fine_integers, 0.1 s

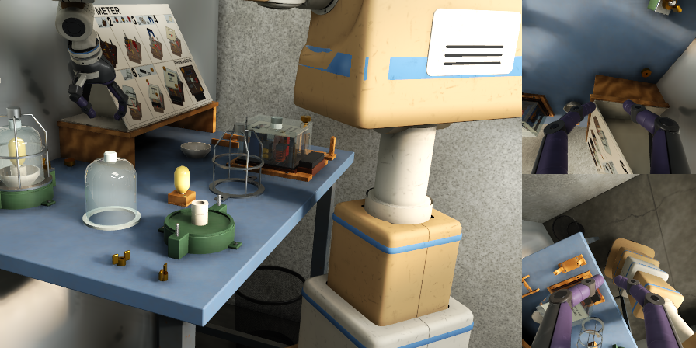R 302 -175 231, 0 0 -100, -96 -27 0, 15, tips 0 -16 146, 0 15 147. L 433 462 141, 41 -29 -86, 57 82 -1, 40, tips 0 29 146, 0 -28 147. Base. Camera -777 726 413, 84 -45 -31, -46 -89 5
30216,-17547,23052,-25008,18986,-38,1493,0,-1603,14592,0,1550,14670,43277,46169,14091,7827,25113,-2188,4012,0,2899,14641,0,-2773,14679,0,0,0

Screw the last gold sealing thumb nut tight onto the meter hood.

30303,-17584,23019,-25002,18987,-20,1481,0,-1683,14593,0,1533,14670,48833,50217,12978,5617,25613,-1489,4017,0,2905,14639,0,-2782,14674,-11,23,1
